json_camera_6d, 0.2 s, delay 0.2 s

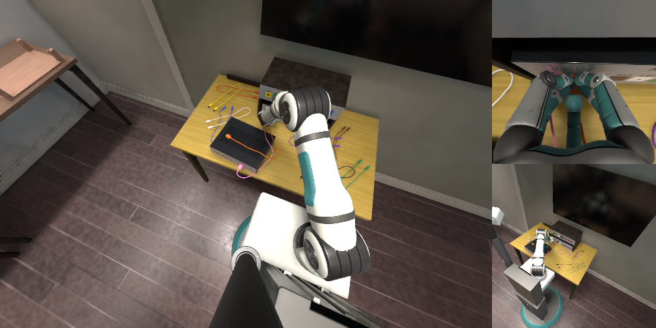R 158 -308 1046, 24 -31 92, 33 92 22, 19, tips 0 -16 147, 15 -5 147, 10 12 146, 12 -17 93, -12 -5 146. Base. Camera 1637, 0 -42 -91
{"arm": {"position": [0.158, -0.308, 1.046], "rotation": [0.914, -0.252, -0.318, 0.330, 0.918, 0.221], "gripper": 0.019, "thumb": [0.000, -0.016, 0.147], "index": [0.015, -0.005, 0.147], "middle": [0.010, 0.012, 0.146], "ring": [0.012, -0.017, 0.093], "little": [-0.012, -0.005, 0.146]}, "base": [0.000, 0.000, 0.000]}

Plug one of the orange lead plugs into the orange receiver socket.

{"arm": {"position": [0.155, -0.295, 1.038], "rotation": [0.914, -0.252, -0.318, 0.330, 0.918, 0.221], "gripper": 0.019, "thumb": [0.000, -0.017, 0.146], "index": [0.015, -0.005, 0.147], "middle": [0.008, 0.011, 0.146], "ring": [0.012, -0.017, 0.094], "little": [-0.013, -0.005, 0.146]}, "base": [0.000, 0.000, 0.000]}
